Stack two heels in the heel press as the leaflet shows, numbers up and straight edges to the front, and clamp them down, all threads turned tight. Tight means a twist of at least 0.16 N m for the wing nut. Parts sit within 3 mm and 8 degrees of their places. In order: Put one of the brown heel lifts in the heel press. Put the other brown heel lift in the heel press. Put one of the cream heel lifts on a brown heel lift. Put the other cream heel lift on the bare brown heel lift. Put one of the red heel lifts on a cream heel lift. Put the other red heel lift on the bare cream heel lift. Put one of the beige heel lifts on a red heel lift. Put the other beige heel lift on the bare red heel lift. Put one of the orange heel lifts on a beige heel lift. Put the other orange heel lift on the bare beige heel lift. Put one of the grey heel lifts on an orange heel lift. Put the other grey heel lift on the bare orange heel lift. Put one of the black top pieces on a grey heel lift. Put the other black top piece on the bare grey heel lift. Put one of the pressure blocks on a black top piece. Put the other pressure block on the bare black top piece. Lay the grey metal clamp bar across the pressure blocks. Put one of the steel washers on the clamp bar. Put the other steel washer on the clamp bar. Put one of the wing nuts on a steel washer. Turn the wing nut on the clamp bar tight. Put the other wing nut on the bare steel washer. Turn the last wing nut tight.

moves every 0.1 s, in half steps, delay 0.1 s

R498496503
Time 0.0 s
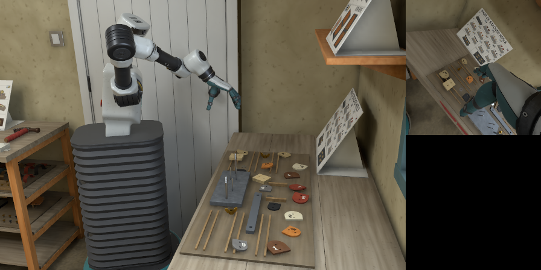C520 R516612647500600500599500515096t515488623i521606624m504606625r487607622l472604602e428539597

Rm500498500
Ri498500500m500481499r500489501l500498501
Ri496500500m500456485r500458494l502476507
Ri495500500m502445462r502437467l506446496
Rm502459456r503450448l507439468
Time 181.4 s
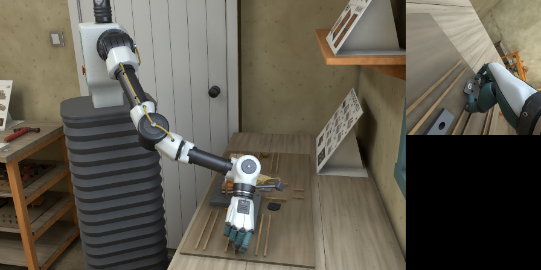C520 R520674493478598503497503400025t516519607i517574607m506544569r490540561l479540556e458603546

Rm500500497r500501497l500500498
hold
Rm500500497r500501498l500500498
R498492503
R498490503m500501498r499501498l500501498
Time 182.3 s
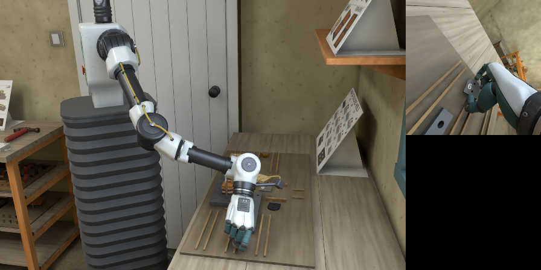C520 R520672493478598503497502400026t516519607i517574607m506545563r490542556l478542551e457602544

R502442511501494498500
R506422526501484498500
R512412552503470500500
R517414580509456501500
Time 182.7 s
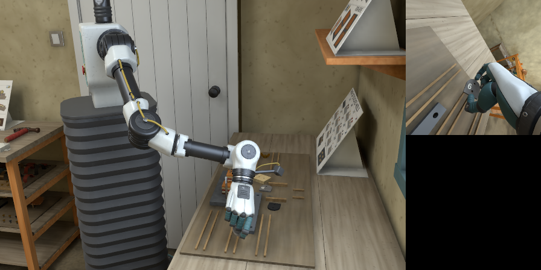C520 R521661495479598502502502400026t516519607i517574607m506545563r490542556l478542551e451597536

R517430605510444502500
R513448624512436501500
R505470633513434499500
R499486634512436496500
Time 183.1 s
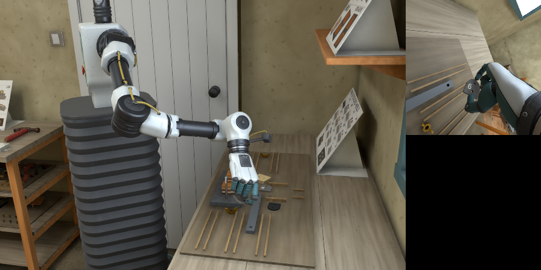C520 R524647515478598499539508408026t516519607i517574607m506545563r490542556l478542551e446581523

R494496635512438494500
R488500636512438489500
R483500632510440485500
R480500623509446484500
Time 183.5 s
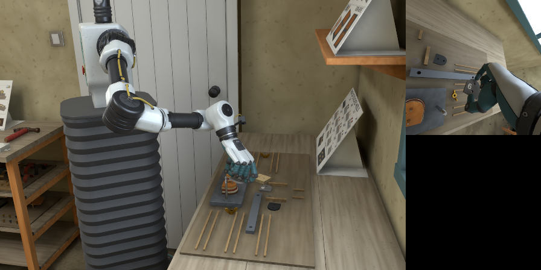C520 R523646543484599498576511436026t516519607i517574607m506545563r490542556l478542551e441581522

R479500607506454485500
R482500585506464485500
R486514566505472486500
R488538545503480492500
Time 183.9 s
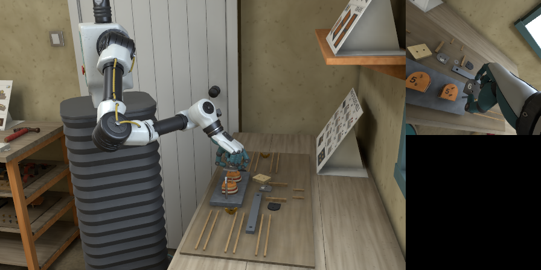C520 R519646565496600498594503466026t516519607i517574607m506545563r490542556l478542551e428598532

R492548529502488497500
R497542515501494498500
R500526507
R500512503
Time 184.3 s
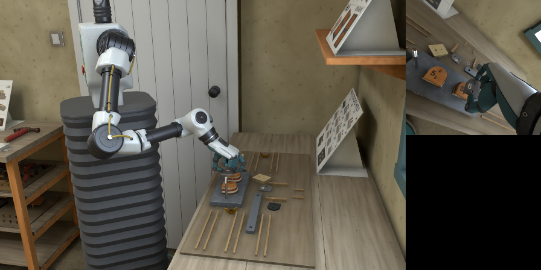C520 R517654571500600500597500476026t516519607i517574607m506545563r490542556l478542551e420610544

hold
R500498503
hold
hold
hold
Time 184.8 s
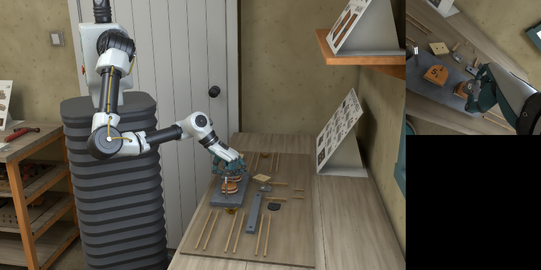C520 R517656572500600500597500476026t516519607i517574607m506545563r490542556l478542551e419611546

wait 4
R500498503500498500500
R500502503
R500506503
R500508503
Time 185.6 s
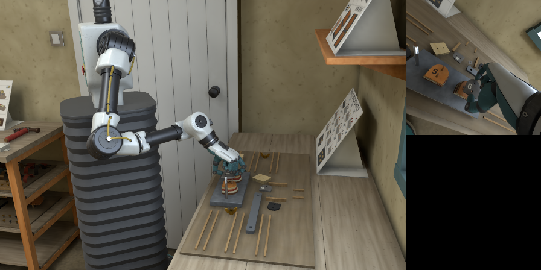C520 R517657572500600500597500477026t516519607i517574607m506545563r490542556l478542551e419611546

R500506503
R500508503
R502510501
R500516503
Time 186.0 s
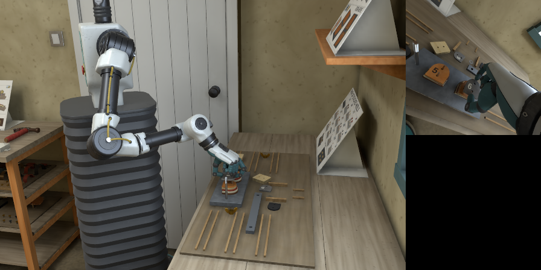C520 R518659572500600500597500477026t516519607i517574607m506545563r490542556l478542551e418612547

R500520503
R500514503
R500508503
hold
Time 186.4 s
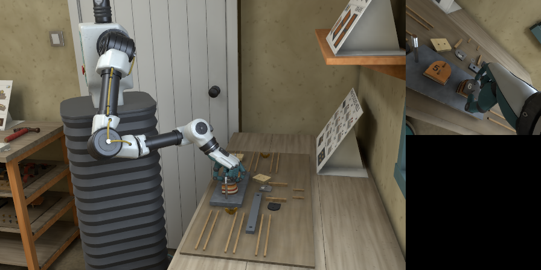C520 R518662572500600500597500477026t516519607i517574607m506545563r490542556l478542551e418613550

hold
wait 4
R500500503
hold
hold
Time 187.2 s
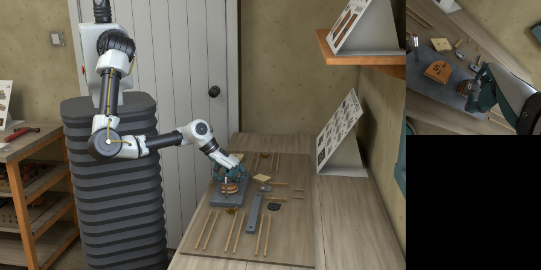C520 R518663572500600500597500477026t516519607i517574607m506545563r490542556l478542551e418614550

hold
Rt500502499i500497499
R502496501t500499500i500499500
Rt499498501i500502500
hold
R500498503t500499500i500503500m500499502r500499502l500499501
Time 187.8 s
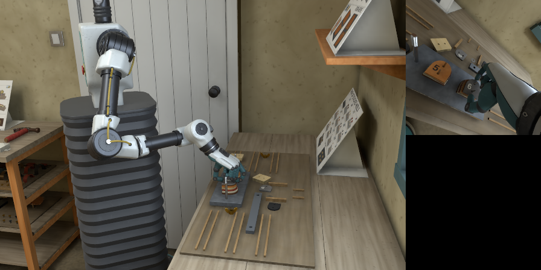C520 R518663572500600500597500477027t516518607i516574607m506545563r490542556l478542551e418614550

Rm500499506r500499504l500499503
R500496503r500499507l500499503
R500494503t500499500m500500506r500499506l501499505
R500490503m500500506
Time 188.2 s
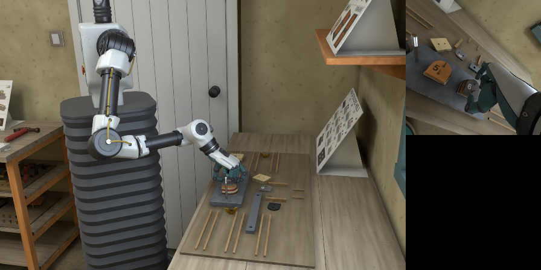C520 R518662572500600500597500477028t516517607i516577607m506544568r490541561l478540554e418614550

R500484503r500500502l500500503
R503476502r500500502l500500502
R508466506m500500501r500500502
R525464510500502500500
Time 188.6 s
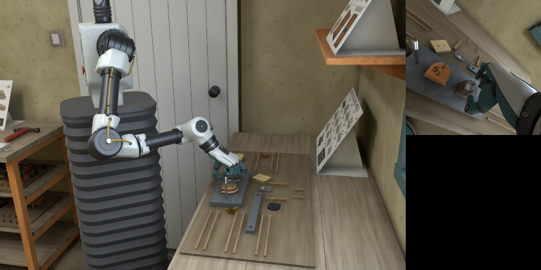C520 R518659572500600500597500477029t516516607i516577607m506544574r490540565l478540558e419612547

R551466518500504500500l500500501
R575474526499506502500
R596484533499508502500
R602500535499508502500l501499501
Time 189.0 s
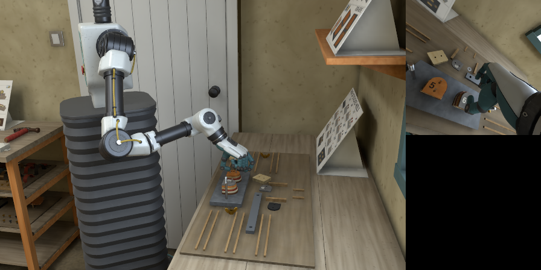C520 R530653575500600500597500474029t516516607i516577607m506544574r490540566l478540559e433619560

R598520534500506500500
R577536527500506500500
R553544518
R529544511
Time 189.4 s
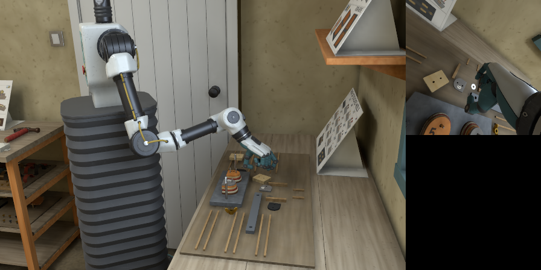C520 R547657581498600500595502470029t516516607i516577607m506544574r490540566l479539560e446622574

R513538506500502497500
R503524502
hold
R499500502500500500500
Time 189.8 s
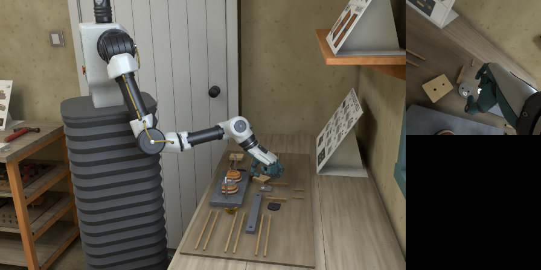C520 R552665582499600500595501468029t516516607i516577607m506544574r490540566l479539560e449623579

hold
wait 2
R497496500
hold
hold
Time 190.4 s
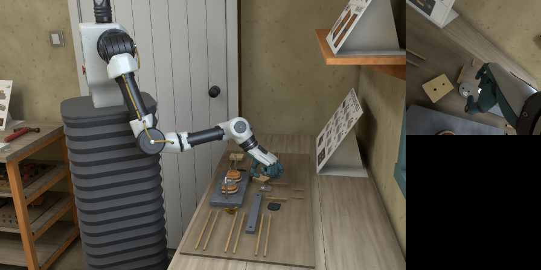C520 R552666582499600500595501469029t516516607i516577607m506544574r490540566l479539560e449623579

hold
R496520502
R496540502500500497500
R496544502
R499534502
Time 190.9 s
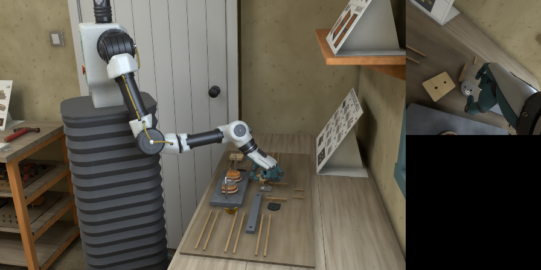C520 R551670583499600500595501469029t516516607i516577607m506544574r490540566l479539560e448623580

R499520502
R499508502
hold
hold
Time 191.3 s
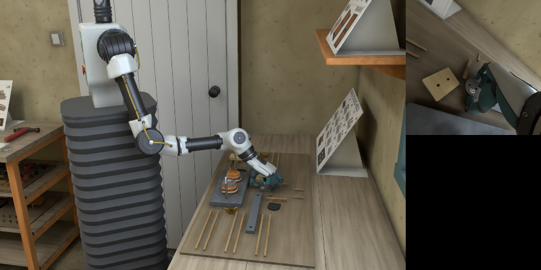C520 R551676582500600500595500469029t516516607i516577607m506544574r490540566l479539560e448623581

hold
hold
hold
R497496500
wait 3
Rt501506499i500495500
hold
Ri500495500
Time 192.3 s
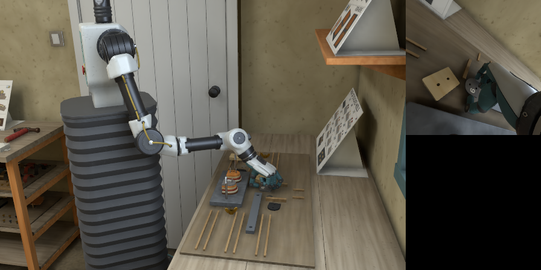C520 R551676582500600500595500468028t516517607i516576607m506544574r490540566l479539560e448623581

R499498502t500499500i500500501
Rt499500499i500498499m500500499l500500499
Rt500503499i501495498m500500497r500500497l500500497
Ri501496499l501500497
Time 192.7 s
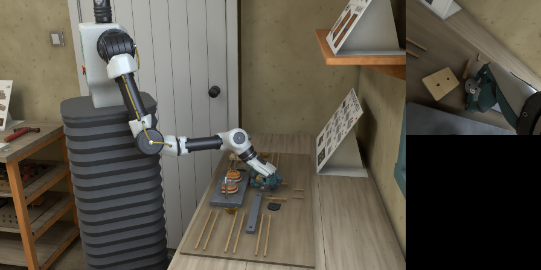C520 R551676582500600500595500468024t516519606i517573607m506544573r490540566l479539559e448623581

Ri501496499m500500497r500500497
Rt500504499m500500497r500500497l501501497
Ri500495499m500500497
Rm500500497r500500497l500500498
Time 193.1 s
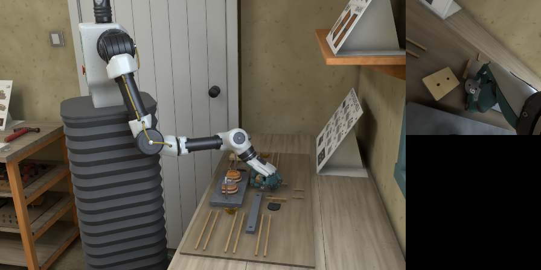C520 R551676582500600500595500468024t517520606i517573607m506544569r490540562l479539555e448623581

Rm500500497r500501497l500500498
hold
Rm500500497r500501497l500501498
hold
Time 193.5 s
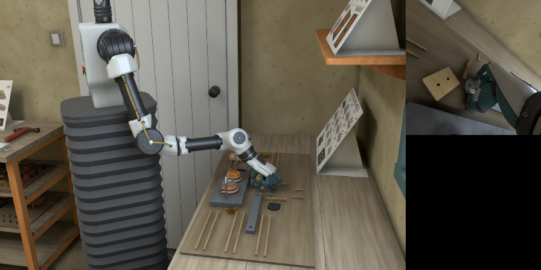C520 R551676582500600500595500469024t516520606i516573608m506544566r490541559l479540553e448623581

R497494500
R497490500m500501498r500501499l500501499
R500486500
R500482503
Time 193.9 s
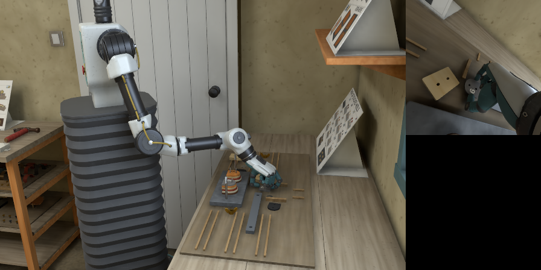C520 R551675582500600500595500468024t516520607i516573608m506544564r490541557l479541552e448623581

R500478503500504500500r499501499
R500474500500510500500
R504476498500520500500
R505482496500536500500
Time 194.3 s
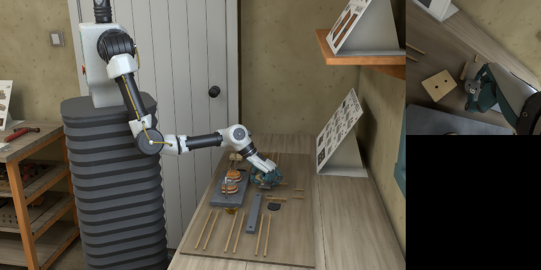C520 R551671582500600500594500465024t516520607i516573608m506545563r490542556l478541551e448623581

R506490495500554500500
R509494491499568502500
R513494492497572500500
R511496491497570500500
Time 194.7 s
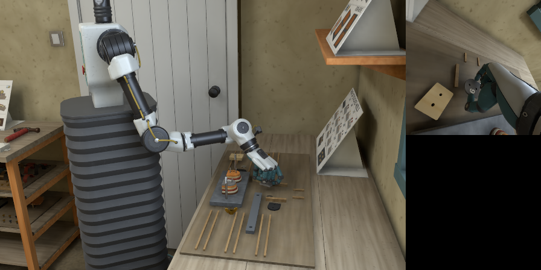C520 R553669580500600501571501429024t516520607i516573608m506545563r490542556l478541551e457622590

R507498493500564500500
R507498493500554500500
R505504496500536500500
R500516500500518500500
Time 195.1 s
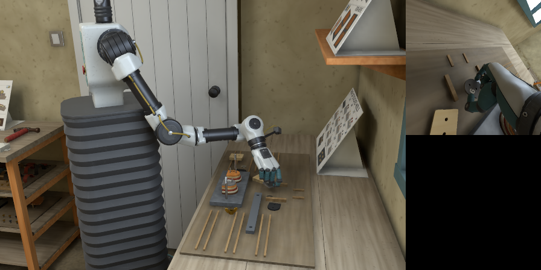C520 R555669579500600500538500407024t516520607i516573608m506545563r490542556l478541551e465618595

R497518500
hold
R497498500498500499500
hold
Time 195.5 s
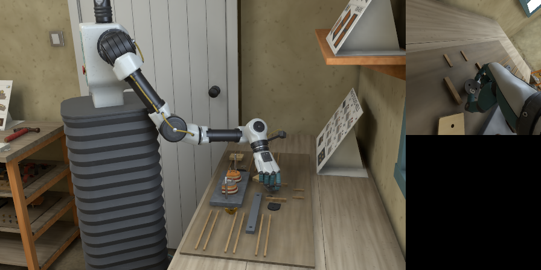C520 R556673578500600500530501405024t516520607i516573608m506545563r490542556l478541551e467617597

hold
R499502502
R499510502
R497510500
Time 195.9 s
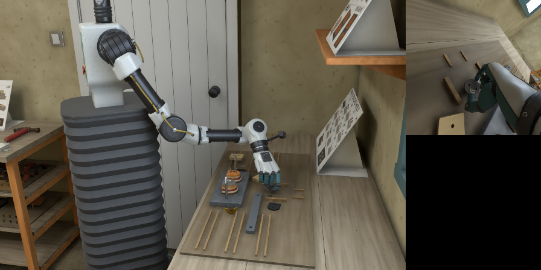C520 R556673578500600500530500405024t516520607i516573608m506545563r490542556l478541551e467617597

R497506500
hold
hold
hold
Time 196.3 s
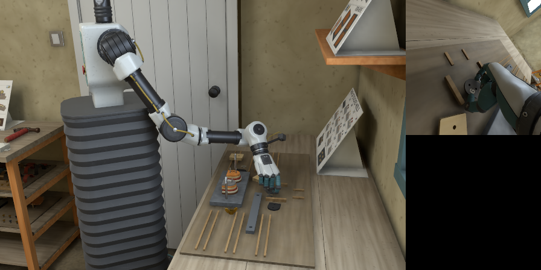C520 R556675578500600500530500405024t516520607i516573608m506545563r490542556l478541551e468616597

Rt500502499i500497499
Rt499500500i500499500
Rt500498500i500502500
Rt498497500i500503500
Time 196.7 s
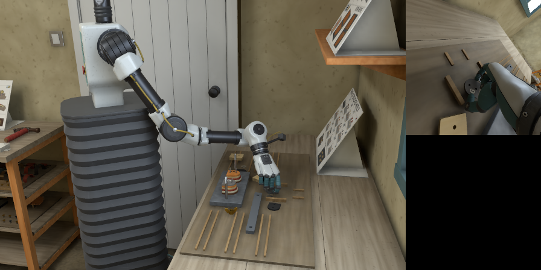C520 R556675578500600500530500405024t516520607i516573608m506545563r490542556l478541551e468616597

Rt500497500m500500502r500499501l500499501
Rm500499506r501497503l501498503
Rt501500500m500498507r500499506l501498505
R497492500m500499507r500499505
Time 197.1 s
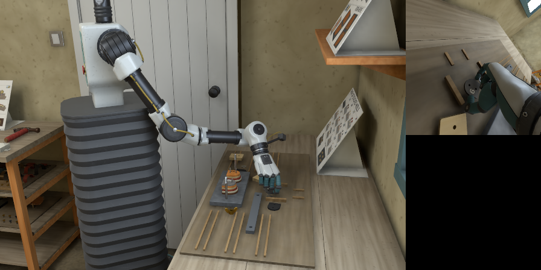C520 R556675578500600500530500405028t516517607i516576608m506544567r490540558l478540553e468616597

R499488502m500500506
R499482502r500500502l500500502
R499474502500494500500r500500502
R497466500500486500500r500500502l500500502
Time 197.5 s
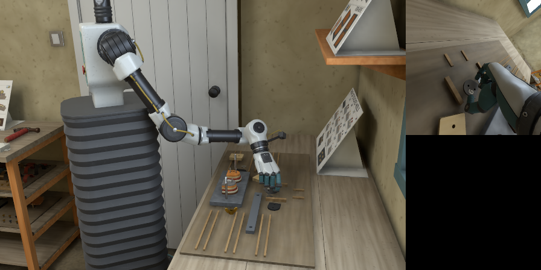C520 R556673579500600500530500405028t516517607i516576608m506543573r490540563l478539557e468617597

R497464500500472500500r500500502
R499468502500456500500r500500502l501500502
R499476502500440500500
R500482500500432500500
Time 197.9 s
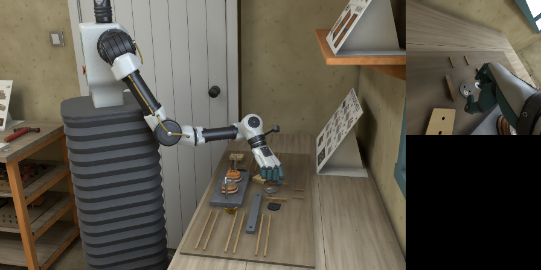C520 R556666579500600500558500419028t516517607i516576608m506544574r490540566l479539559e461620591

R500486500500426500500
R499492502500426500500
R499494502501426498500
R499496502501426498500
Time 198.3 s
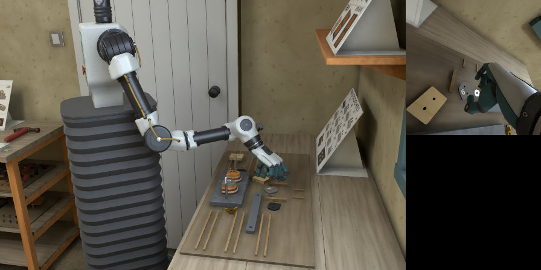C520 R556665579500600500589500454028t516517607i516576608m506544574r490540566l479539560e455621583

R499496502500430500500
R499498502500432500500
R500496503500442500500
R500498500500452500500
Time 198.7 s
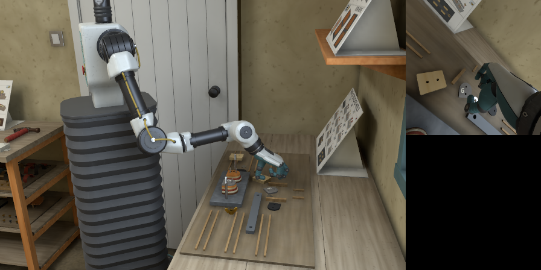C520 R556665579500600499600500504028t516517607i516576608m506544574r490540566l479539560e452619570

R500496500502462501500
R499496502502472501500
R500496503501484498500
hold
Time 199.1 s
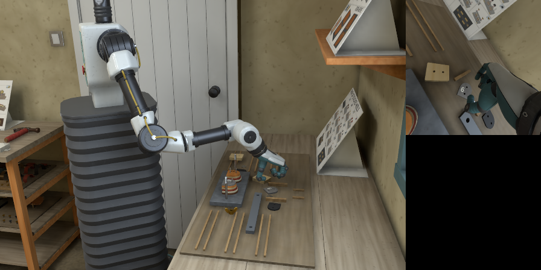C520 R556665579500600500596500529028t516517607i516576608m506544574r490540566l479539560e454616564

R497498500500498500500
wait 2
Rt500499500i500501499
hold
Ri500501500
hold
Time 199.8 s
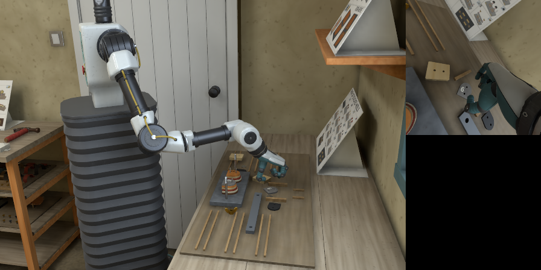C520 R556665579500600500595500530029t516516607i516577607m506544574r490540566l479539560e454616563

hold
R499512502
R499526502500498500500
R496536502
R499534502500498500500
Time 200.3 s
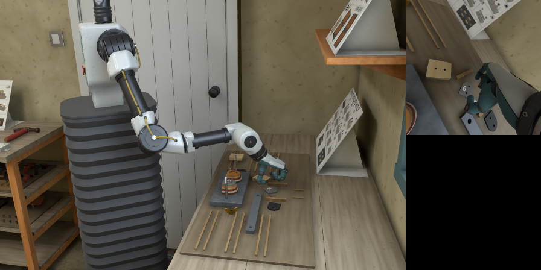C520 R556669579500600500595500531029t516516607i516578608m506544574r490540566l479539560e454616564

R499530502
R499520502
R497510500
R499504502
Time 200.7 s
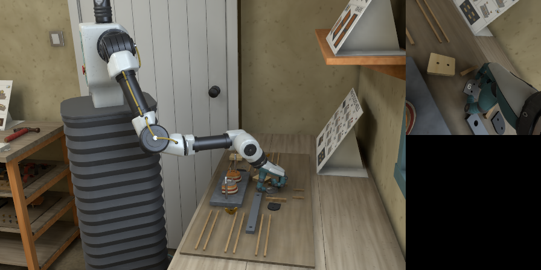C520 R556675579500600500595500532029t516516607i516578608m506544574r490540566l479539560e454617566

R499500502
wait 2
Rt500505500i500495500
hold
Ri500495500
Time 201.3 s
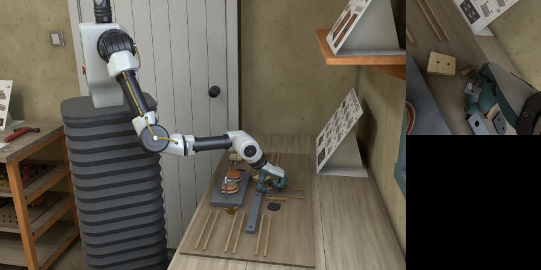C520 R556676579500600500595500532028t516517607i516576608m506544574r490540566l479539560e454617567

Rt500500499i500499499
Rt500503499i500497499m500500498r500500498l500500498
Rm500500497r500500497l500500497
Rt500504499i500496499m500500497
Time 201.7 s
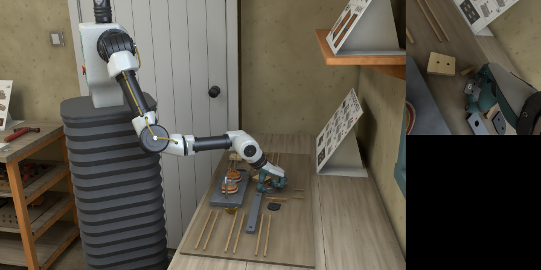C520 R556676579500600500595500532025t516519606i516574607m506544573r490540565l479539559e454617567

Rt501505499i501495499m500500497r500500497l501500497
Rm500500497r500500497
Rt500505499m500500497l501501498
Rm500500497r500500497l500501498
